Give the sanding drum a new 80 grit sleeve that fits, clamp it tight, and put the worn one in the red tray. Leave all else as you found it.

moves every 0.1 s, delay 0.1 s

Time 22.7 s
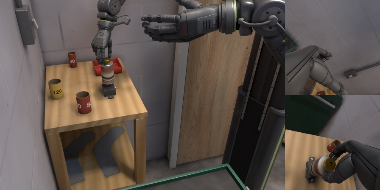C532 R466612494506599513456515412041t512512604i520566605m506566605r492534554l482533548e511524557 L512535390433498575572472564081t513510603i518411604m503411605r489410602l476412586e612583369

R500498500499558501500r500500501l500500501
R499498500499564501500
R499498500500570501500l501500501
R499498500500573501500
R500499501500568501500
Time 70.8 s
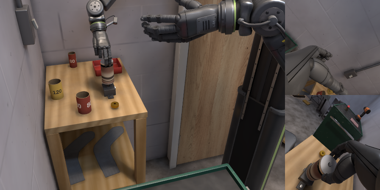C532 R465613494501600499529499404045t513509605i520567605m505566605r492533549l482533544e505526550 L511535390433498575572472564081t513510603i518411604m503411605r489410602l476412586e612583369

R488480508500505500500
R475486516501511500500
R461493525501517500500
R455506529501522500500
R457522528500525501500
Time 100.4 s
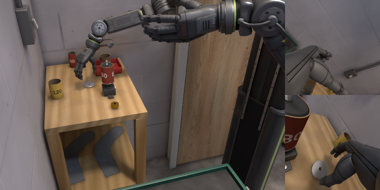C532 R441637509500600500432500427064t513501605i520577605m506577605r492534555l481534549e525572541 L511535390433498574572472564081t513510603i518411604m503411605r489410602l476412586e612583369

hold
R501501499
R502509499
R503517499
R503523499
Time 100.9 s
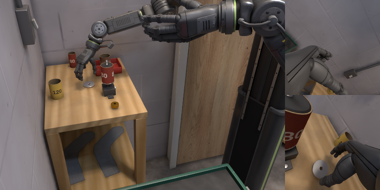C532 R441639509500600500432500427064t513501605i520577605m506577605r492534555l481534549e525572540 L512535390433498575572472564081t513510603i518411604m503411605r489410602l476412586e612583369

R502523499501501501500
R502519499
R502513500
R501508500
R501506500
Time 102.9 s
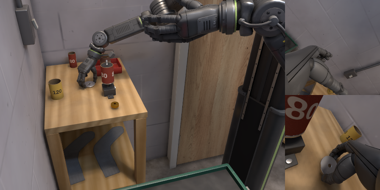C532 R442649509500600500431500428046t513508604i520566605m505567605r492534553l482533548e523575534 L512535390433498575572472564081t513510603i518411604m503411605r489410602l476412586e612583369

Rr500500498l500500498
Rm500493499r500500498l500500498
hold
R501499501r500500498l500501498
R502493500
R502484500500501500500
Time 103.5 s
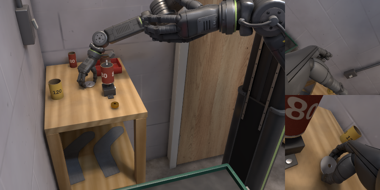C532 R442649509500600500431500428045t513508604i520566606m506566605r492533550l482533545e523575534 L512535390433498575572472564081t513510603i518411604m503411605r489410602l476412586e612583369

R502470500500504500500i500493499r500501498l500501499
R504459499500508500500
R505449498500511500500
R506444496500513500500
R509441494500514500500
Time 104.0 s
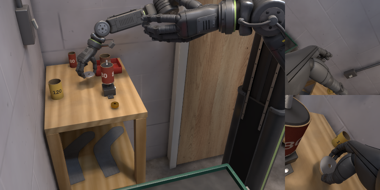C532 R442634509500600501424500435045t513508605i520566606m506566605r492534548l482535544e528572543 L512535390433498575572472564081t513510603i518411604m503411605r489410602l476412586e612583369

R514443491499516500500i499494499r500501499l500501499
R523449485499517500500e518496516
R532456480499518500500e522505508
R541468475500518500500
R544478473500517500500
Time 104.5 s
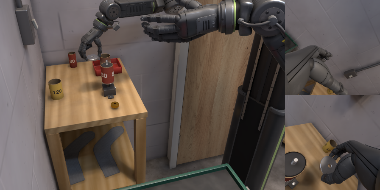C532 R453611502499600500410499457045t513508605i520566605m506566605r492535547l482536543e537569552 L512535390433498575572472564081t513510603i518411604m503411605r489410602l476412586e612583369

R542489474500515499500
R535495478499511499500
R523499486499507499500
hold
hold
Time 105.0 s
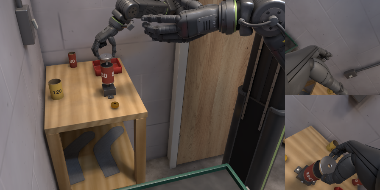C532 R465608494499600500404500471045t513508605i520566605m506566605r492535547l482536543e544575550 L512535390433498575572472564081t513510603i518411604m503411605r489410602l476412586e612583369

hold
hold
hold
R501503500
R500506500
R500508500
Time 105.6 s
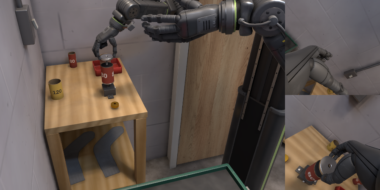C532 R465609494500600500404500472045t513508605i520566605m506566605r492535547l482536543e545575549 L512535390433498575572472564081t513510603i518411604m503411605r489410602l476412586e612583369

R500507500
R501506500
R501507500
R501508500
R501509500
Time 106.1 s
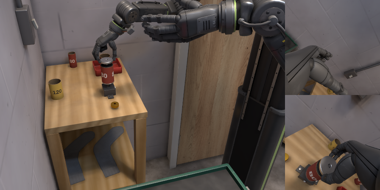C532 R465612494500600500404500471045t513508605i520566605m506566605r492535547l482536543e545576549 L512535390433498575572472564081t513510603i518411604m503411605r489410602l476412586e612583369

R501509500
R502508500
R502505500
hold
R501501500
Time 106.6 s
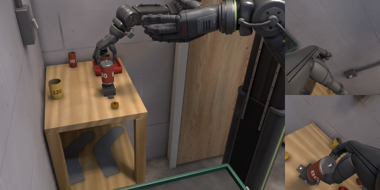C532 R465616494500600500404500471045t513508605i520566605m506566605r492535547l482536543e546577548 L512535390433498575572472564081t513510603i518411604m503411605r489410602l476412586e612583369

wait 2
Rt500507500i500497500m500497500
Rt500501500i500501500m500500501
Rt500499500m500501500
Rt500498500i500502500m500502500
Rt500498500i500502500m500502499
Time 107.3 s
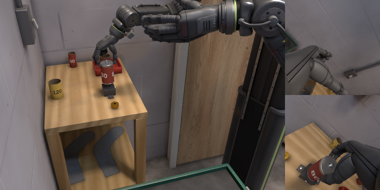C532 R465616494500600500404500471048t513506605i520567605m506567605r492535547l482536543e546577548 L512535390433498575572472564081t513510603i518411604m503411605r489410602l476412586e612583369

Rt500497500i500503500m500503500
Rt500493500i500509500m500509500r500499503l500499503
Rt500496500
Rr500499506
Rl501499504
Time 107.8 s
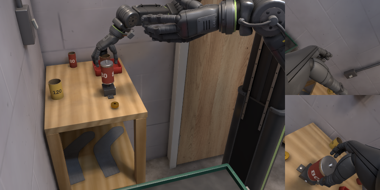C532 R465616494500600500404500471063t513501605i520576605m506576605r492534550l482535545e546577548 L512535390433498575572472564081t513510603i518411604m503411605r489410602l476412586e612583369

Rl500499503
Rr500500502
R502494500l500500501
R502484499r500500502l501499502
R505483490500496500500
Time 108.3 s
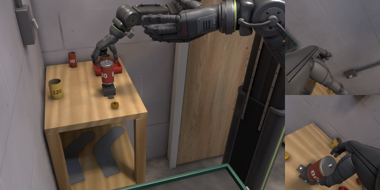C532 R465615494500600500404500472063t513501605i520577605m506577605r492534554l482533549e546577548 L512535390433498575572472564081t513510603i518411604m503411605r489410602l476412586e612583369

R510493475500490500500
R515508460500483500500
R519521451500478500500
R519532450500476500500
R518543455500474500500
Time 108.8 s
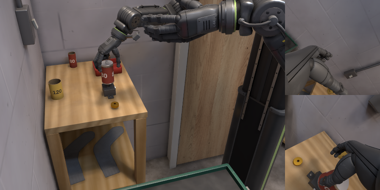C532 R470616480500600500412500453063t513501605i520577605m506577605r492534556l482533550e543577546 L512535390433498574572472564081t513510603i518411604m503411605r489410602l476412586e612583369

R514547465500475500500
R510547477499478500500
R506536487499485500500
R504521495499491500500
hold
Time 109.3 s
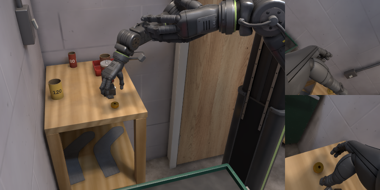C532 R474635468500600501431501428063t513501605i520577605m506577605r492534556l482533550e539580541 L512535390433498574572472564081t513510603i518411604m503411605r489410602l476412586e612583369

R502502500
hold
hold
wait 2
R501509498500501501500t500505500i499495500m500494500
R501518497t500511500m500490500
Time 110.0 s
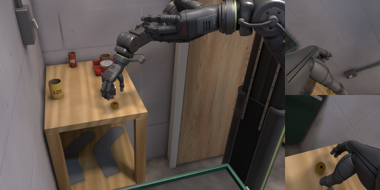C532 R475636468500600500432500427063t513501605i520577605m506577605r492534556l482533550e538580540 L512535390433498575572472564081t513510603i518411604m503411605r489410602l476412586e612583369

R501524497t500505500i500495500m500495500
R500523498t500504500i500495500m500495500
R500519499t500499500i500499500m500499500
R501513499t500504500i500499500m500497500r500500499l500500499
R501509500t500501500i500498500m500499500r499500500l500501500
